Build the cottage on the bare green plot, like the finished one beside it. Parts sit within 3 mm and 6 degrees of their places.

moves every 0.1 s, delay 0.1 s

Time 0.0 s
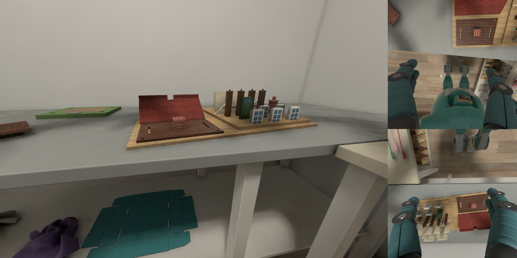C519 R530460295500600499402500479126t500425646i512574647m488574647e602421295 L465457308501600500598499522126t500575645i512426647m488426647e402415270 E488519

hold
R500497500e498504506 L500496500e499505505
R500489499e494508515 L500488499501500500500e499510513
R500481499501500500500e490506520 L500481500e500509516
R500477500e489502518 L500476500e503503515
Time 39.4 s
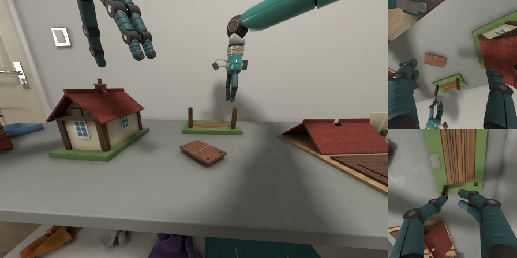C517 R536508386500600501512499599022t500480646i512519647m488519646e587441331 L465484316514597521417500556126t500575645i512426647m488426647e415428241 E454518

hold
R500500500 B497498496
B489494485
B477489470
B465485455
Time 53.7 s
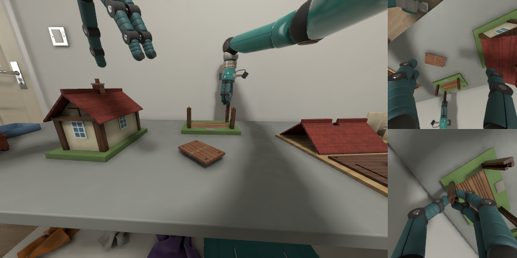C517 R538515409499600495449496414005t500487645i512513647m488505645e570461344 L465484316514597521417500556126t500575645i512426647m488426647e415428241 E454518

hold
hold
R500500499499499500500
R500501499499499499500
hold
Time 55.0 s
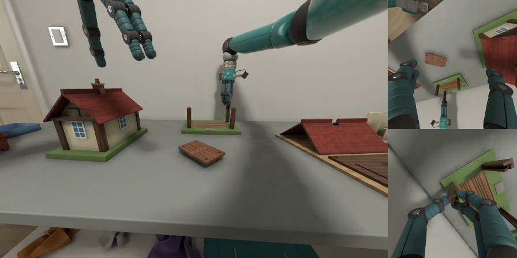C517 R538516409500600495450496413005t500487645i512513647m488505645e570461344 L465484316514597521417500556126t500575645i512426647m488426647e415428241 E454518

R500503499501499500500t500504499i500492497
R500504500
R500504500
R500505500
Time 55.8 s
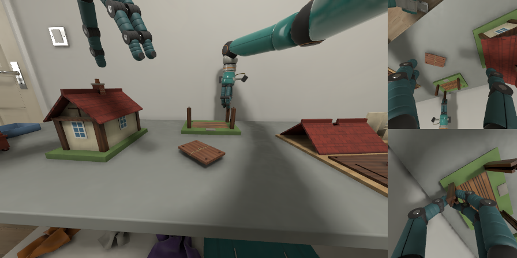C517 R538519409500600496451497413005t500487646i512513646m488505645e571462344 L465484316514597521417500556126t500575645i512426647m488426647e415428241 E454518

hold
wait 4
R500496500
R500492500
R500493500
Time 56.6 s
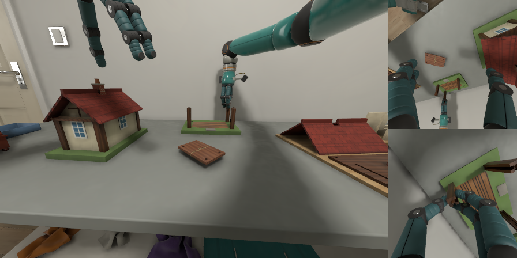C517 R538518409500600496451497413005t500487646i512513646m488505645e571461344 L465484316514597521417500556126t500575645i512426647m488426647e415428241 E454518

hold
hold
Rt500505498i500494498
hold
hold
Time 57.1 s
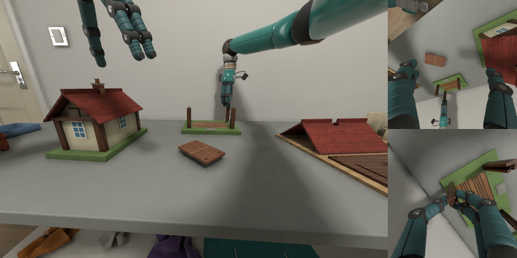C517 R538517409500600496451497413005t500487646i512513647m488505645e571461344 L465484316514597521417500556126t500575645i512426647m488426647e415428241 E454518

hold
R500501500500499500500
R500502500501498500500
R500503500501497500500
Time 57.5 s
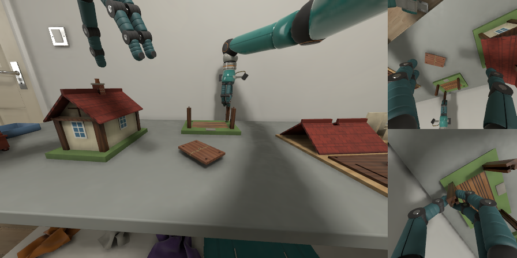C517 R538517409500600496452497412005t500487646i512513647m488505645e572461344 L465484316514597521417500556126t500575645i512426647m488426647e415428241 E454518

R500502500500497500500
R499503500
R500504500
R500505500
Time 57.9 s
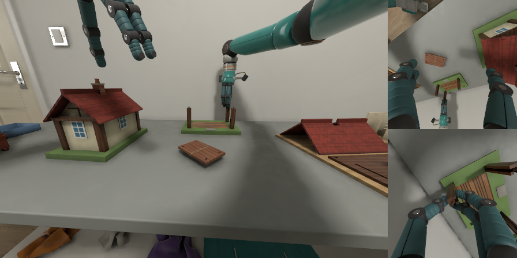C517 R538519409500600497455497411005t500487646i512513647m488505645e572462344 L465484316514597521417500556126t500575645i512426647m488426647e415428241 E454518

R500505500
R500506500
R500506500
R500504500
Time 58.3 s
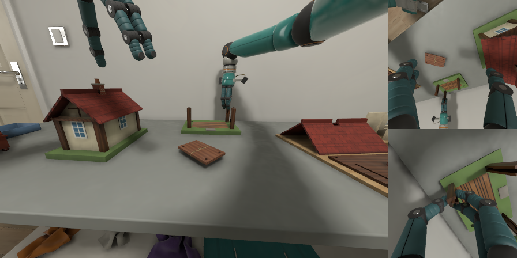C517 R538521409500600497455497411005t500487646i512513647m488505645e572463344 L465484316514597521417500556126t500575645i512426647m488426647e415428241 E454518

hold
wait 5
Rt500503499i500497499
Rt500501500i500499500
Rt500498500i500501500m500502500
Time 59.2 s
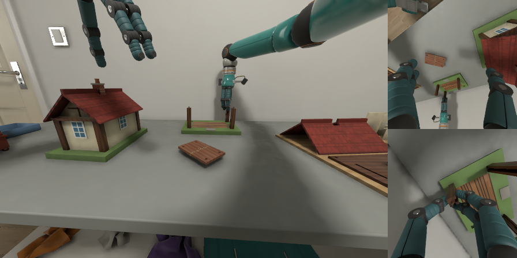C517 R538522409500600497454497411005t500487646i512513647m488505645e572463344 L465484316514597521417500556126t500575645i512426647m488426647e415428241 E454518

Rt500497500i500503500m500503500
R500501500t500496499i500504499m500505500
Rt500494500i500506500m500510501
Rt500496500i500503500m500510501
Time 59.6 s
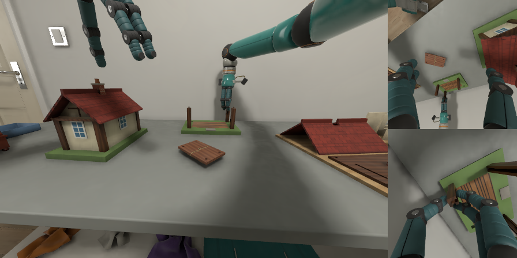C517 R538522409500600497454497411012t500483645i512516646m488508645e572463344 L465484316514597521417500556126t500575645i512426647m488426647e415428241 E454518

Rm500508501
Rm500505501
hold
hold
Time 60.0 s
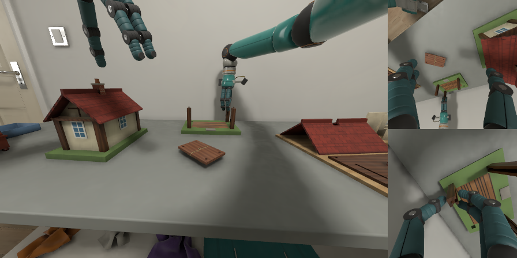C517 R538522409500600497454497411021t500480646i512519647m488517646e572463344 L465484316514597521417500556126t500575645i512426647m488426647e415428241 E454518

hold
R500490500
R500478500m500501500
R502465497501498500500
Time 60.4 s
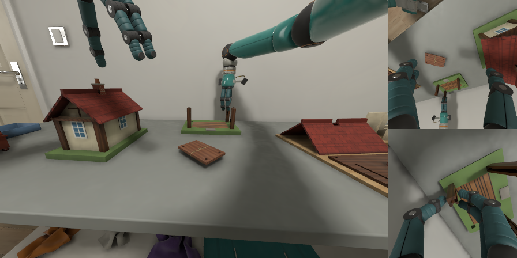C517 R538519409500600497455497411021t500480646i512519647m488518646e571461344 L465484316514597521417500556126t500575645i512426647m488426647e415428241 E454518

R504459491501495500500
R508472481500490500500
R511491471500485500500
R513502467501482500500
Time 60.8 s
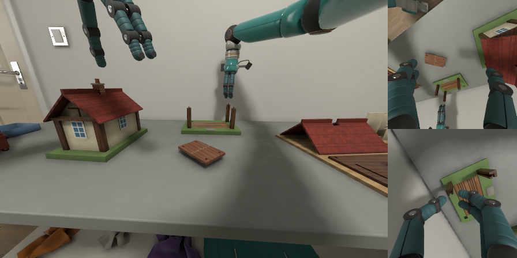C517 R540506403501600498465498406022t500480646i512519647m488519646e580452338 L465484316514597521417500556126t500575645i512426647m488426647e415428241 E454518

R513505468501482501500
R510505474500486501500
R506504483499491500500
R503502492499496500500e504495495
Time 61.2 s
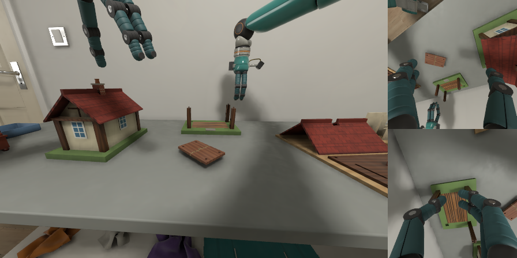C517 R545508390500600500487500401022t500480646i512519647m488519646e587438329 L465484316514597521417500556126t500575645i512426647m488426647e415428241 E454518

Re503501498
hold
hold
B499500499
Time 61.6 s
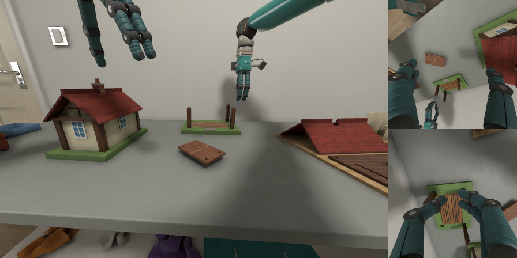C517 R546508389500600499489499401022t500480646i512519647m488519646e588438329 L465484316514597521417500556126t500575645i512426647m488426647e415428241 E454518

B494497491
B485492478
B475487462
B466484448
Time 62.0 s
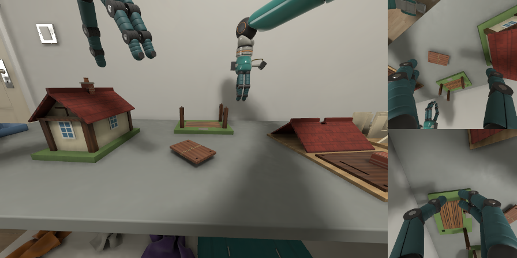C518 R546508389501600499489499401022t500480646i512519647m488519646e589438329 L465484316515597521417501556126t500575645i512426647m488426647e416428241 E454518

B459481439
B455479433
B454479432
B456480435
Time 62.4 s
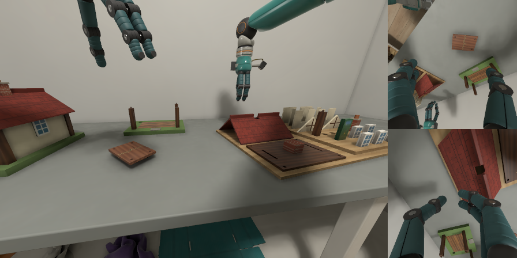C518 R546508389500600499489499401022t500480646i512519647m488519646e588438329 L465484316514597521417500556126t500575645i512426647m488426647e415428241 E454518

B461482441
B468486451
B478490465
B488494481
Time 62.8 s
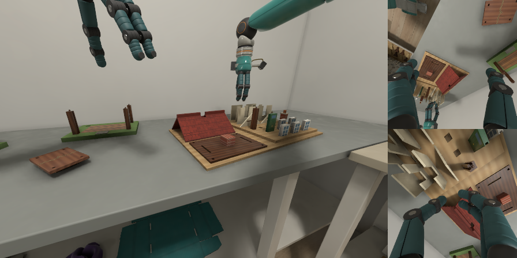C517 R546508389500600499489499401022t500480646i512519647m488519646e587438329 L465484316514597521417500556126t500575645i512426647m488426647e415428241 E454518

hold
hold
hold
hold
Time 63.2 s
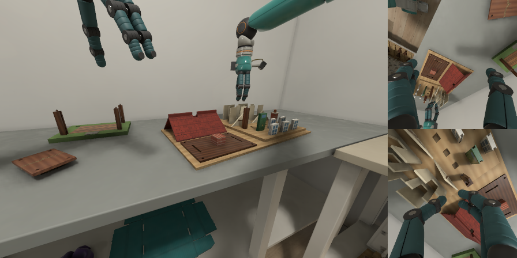C518 R546508389500600499489499401022t500480646i512519647m488519646e588438329 L465484316514597521417500556126t500575645i512426647m488426647e416428241 E454518

hold
hold
hold
R502499495500497500500
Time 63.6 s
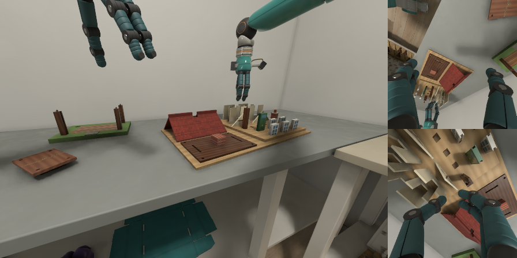C517 R546508389500600499489499401022t500480646i512519647m488519646e588438329 L465484316514597521417500556126t500575645i512426647m488426647e415428241 E454518

R504499488500494500500
R507502480500491501500
R508506476500489501500
R506511482500491501500
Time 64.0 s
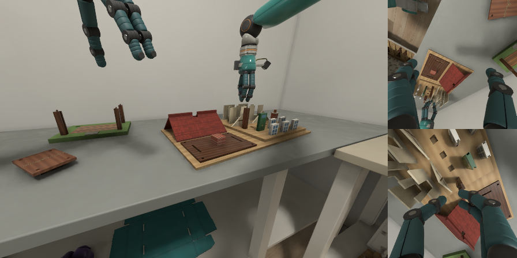C517 R549509381500600499502499400022t500480646i512519647m488519646e591431323 L465484316514597521417500556126t500575645i512426647m488426647e415428241 E454518

R503513491
R501509497500499500500
R501503500
hold
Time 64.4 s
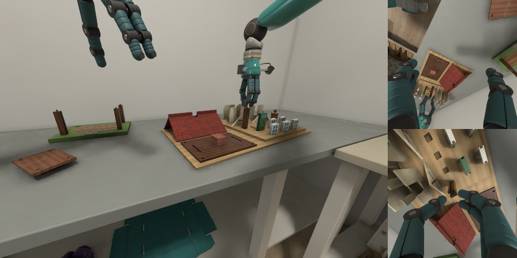C517 R549513379499600499506500400022t500480646i512519647m488519646e591430321 L465484316514597521417500556126t500575645i512426647m488426647e415428241 E454518

R500500500
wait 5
R499500500
hold
hold
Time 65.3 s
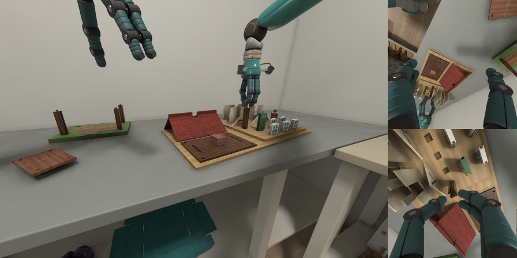C517 R549513379499600499506499400022t500480646i512519647m488519646e591430322 L465484316514597521417500556126t500575645i512426647m488426647e415428241 E454518

hold
R499506500499499500500
R499512499
R500515499500499500500
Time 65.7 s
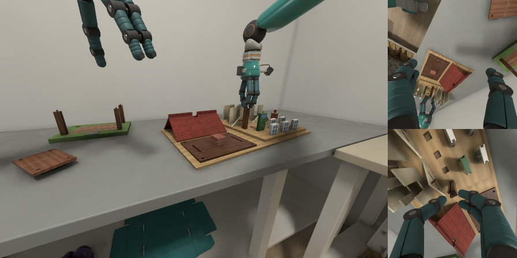C517 R549515379499600499507499400022t500480646i512519647m488519646e591431323 L465484316514597521417500556126t500575645i512426647m488426647e415428241 E454518

R500514499
R499508500
R500502500
hold
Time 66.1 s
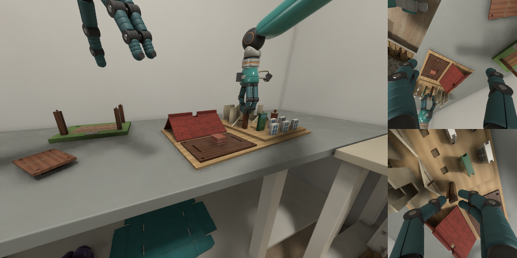C517 R549519379499600499507499400022t500480646i512519647m488519646e590432324 L465484316514597521417500556126t500575645i512426647m488426647e415428241 E454518

Rt500505500i500496500m500496500
Ri500495500
Rt500505500i500495500m500496500
Rt500506500i500495500m500496500
Rt500505500i500495500m500496500
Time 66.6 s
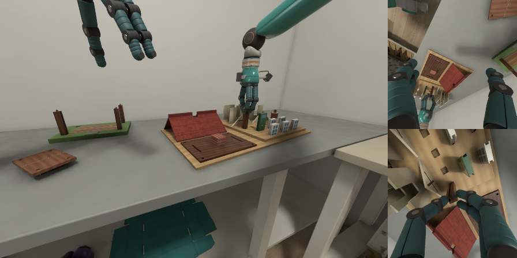C517 R549519379499600499507499400012t500485646i512514647m488515646e590432323 L465484316514597521417500556126t500575645i512426647m488426647e415428241 E454518

Rt500500499i500499500m500496501
Rt500499499i500500499m500496500
Rm500495500
Rm500494500
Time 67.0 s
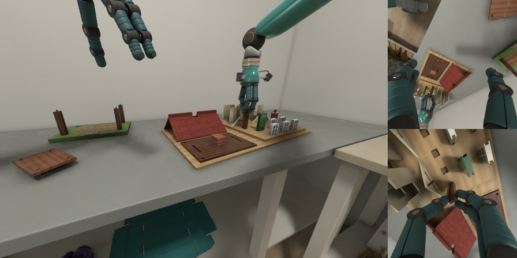C517 R549519379499600499507499400010t500485645i512514647m488510647e591432323 L465484316514597521417500556126t500575645i512426647m488426647e415428241 E454518

Rm500495500
Rt500502499i500498499m500499499
Rt500505498i500496499m500498498
Rt500505498
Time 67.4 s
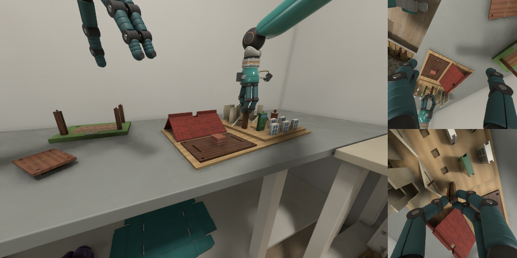C517 R549519379499600499507499400007t500486645i512514646m488506646e590432323 L465484316514597521417500556126t500575645i512426647m488426647e415428241 E454518

Ri500495499
hold
hold
R500494500i500495498
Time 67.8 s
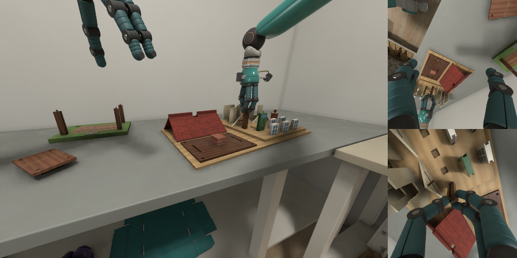C517 R549519379499600499507499400005t500487645i512514647m488505645e590432323 L465484316514597521417500556126t500575645i512426647m488426647e415428241 E454518

R499486500
R497476501500504500500
R494469502500508500500
R490468503500513500500
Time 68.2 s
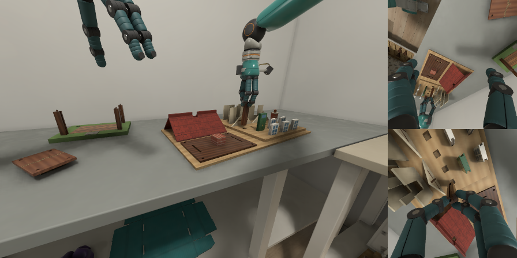C517 R548509379499600499501499400005t500487645i512514646m488505645e591430322 L465484316514597521417500556126t500575645i512426647m488426647e415428241 E454518

R487471503500517500500
R486479504500519500500
R485485504500519500500
R485489504500519500500
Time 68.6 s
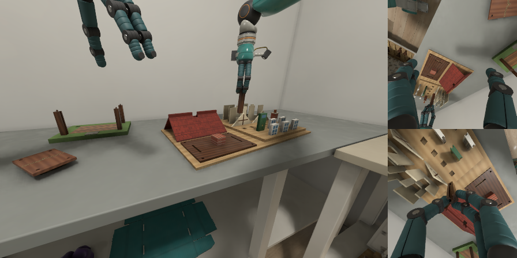C517 R541499380499600499474499403005t500487645i512514646m488505645e590432324 L465484316514597521417500556126t500575645i512426647m488426647e415428241 E454518

R486491504500519500500
R486493503500519500500
R486493504500519500500
R486494504500519501500
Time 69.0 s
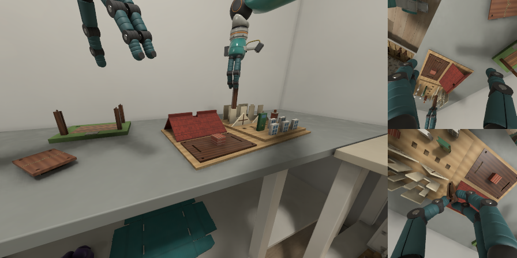C517 R535495382499600499448499415005t500487645i512514646m488505645e587437329 L465484316514597521417500556126t500575645i512426647m488426647e415428241 E454518

R485495504500519501500
R485495504500519500500
R485495504500519500500
R486495504500520500500
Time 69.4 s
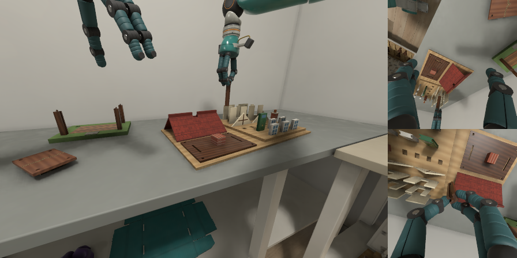C517 R529493384499600499425499434005t500487645i512514646m488505645e584444334 L465484316514597521417500556126t500575645i512426647m488426647e415428241 E454518

R486495503500519500500
R485495504500519500500
R485496504500519500500
R486496504500519500500
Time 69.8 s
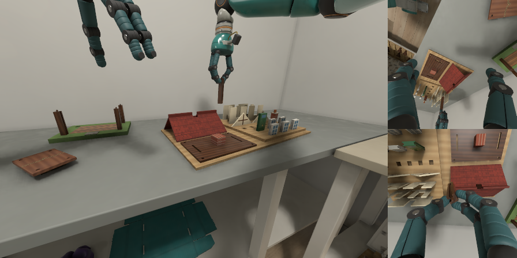C517 R522491385499600499409499458005t500487645i512514646m488505645e578451339 L465484316514597521417500556126t500575645i512426647m488426647e415428241 E454518

R487496503500518500500
R489497503500514500500
R492498502500509500500
R496499501500505500500
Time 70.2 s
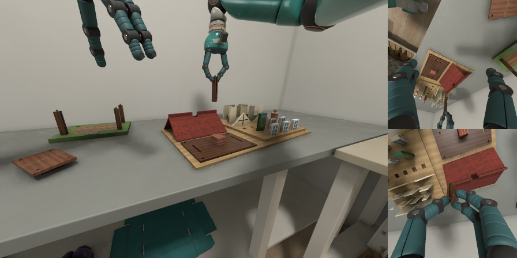C517 R517489387499600500402499478005t500487645i512514646m488505645e573455342 L465484316514597521417500556126t500575645i512426647m488426647e415428241 E454518

hold
hold
B501501501
B506503509
B515508523
